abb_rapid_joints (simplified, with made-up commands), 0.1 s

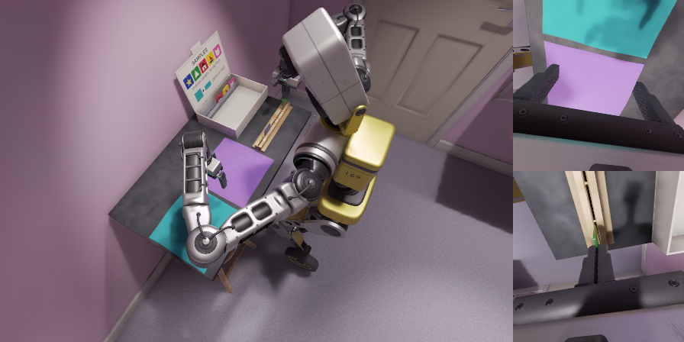R joints 122 69 -120 135 -82 82 152, 310 -250 96, 1 0 -100, 100 1 1, 2. L joints 113 66 -104 121 102 -92 -37, 363 262 139, 0 0 -100, 100 -3 0, 110. Torso joints 328. Base. Camera -10 542 933, 26 -41 -87, -88 -47 -4
T_ROB_R: MoveAbsJ [122.5,69.1,-120.3,134.9,-82.1,82.4,151.9], v10, fine, tool0;
T_ROB_R: g_MoveTo 2.0;
T_ROB_L: MoveAbsJ [113.5,65.8,-103.5,121.4,102.3,-91.8,-36.9], v10, fine, tool0;
T_ROB_L: g_MoveTo 110.0;
Set_torso [328.3];
Set_base [0.0,0.0,0.0];

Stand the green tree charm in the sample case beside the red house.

T_ROB_R: MoveAbsJ [124.4,69.1,-117.6,133.7,-77.9,85.5,144.4], v150, fine, tool0;
T_ROB_R: g_MoveTo 3.1;
